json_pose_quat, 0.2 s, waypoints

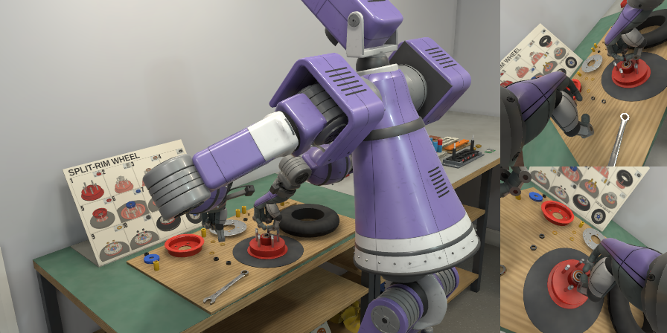R 361 7 69, -9 5 -99, 100 0 -9, 0, tips 18 37 106, 19 57 107, 7 44 75, -10 40 66. L 357 195 122, 0 0 -100, -86 51 0, 19, tips 17 -23 107, 17 -70 108, 6 -44 75, -10 -41 66. Base. Camera -591 967 709, 69 -65 -31, -70 -71 -5
{"right": {"position": [0.361, 0.007, 0.069], "rotation": [0.049, -0.707, -0.706, 0.012], "gripper": 0.000, "thumb": [0.018, 0.037, 0.106], "index": [0.019, 0.057, 0.107], "middle": [0.007, 0.044, 0.075], "ring": [-0.010, 0.040, 0.066]}, "left": {"position": [0.357, 0.195, 0.122], "rotation": [0.001, -0.496, 0.868, -0.001], "gripper": 0.019, "thumb": [0.017, -0.023, 0.107], "index": [0.017, -0.070, 0.108], "middle": [0.006, -0.044, 0.075], "ring": [-0.010, -0.041, 0.066]}, "base": [0.000, 0.000, 0.000]}

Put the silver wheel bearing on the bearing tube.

{"right": {"position": [0.362, 0.009, 0.069], "rotation": [0.057, -0.708, -0.703, -0.012], "thumb": [0.017, 0.036, 0.106], "index": [0.018, 0.057, 0.107], "middle": [0.006, 0.043, 0.074], "ring": [-0.010, 0.040, 0.067]}}
